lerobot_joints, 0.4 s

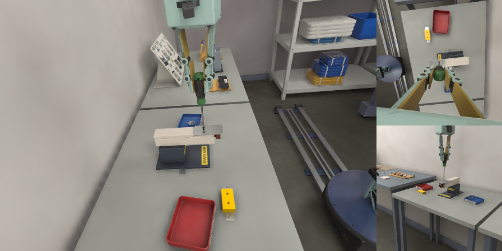R joints -9 41 79 0 60 -67, 908 140 309, 0 0 -100, 97 -25 0, 30. Torso joints 156. Camera 882 706 570, 11 -80 -58, -99 -6 -11
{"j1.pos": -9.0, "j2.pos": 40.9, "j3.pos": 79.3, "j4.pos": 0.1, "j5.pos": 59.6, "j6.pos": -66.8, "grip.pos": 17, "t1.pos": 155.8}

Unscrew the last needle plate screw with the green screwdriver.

{"j1.pos": -9.1, "j2.pos": 40.9, "j3.pos": 79.4, "j4.pos": 0.0, "j5.pos": 59.9, "j6.pos": -29.1, "grip.pos": 12, "t1.pos": 155.9}
